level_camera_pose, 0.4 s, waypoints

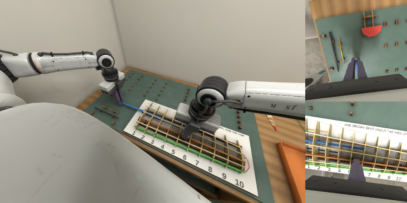R 142 430 183, -1 100 0, 90 1 -43, 0. L -192 450 397, -1 100 1, 43 0 91, 9. Base. Head 34 49. Camera 503, 0 75 66, 100 0 0
R536607296499600500590501457000 L452613349499600501543500591009 B500500500 E500500

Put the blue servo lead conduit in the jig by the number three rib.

R536608296499600500590501457000 L454613348499600501543500590005
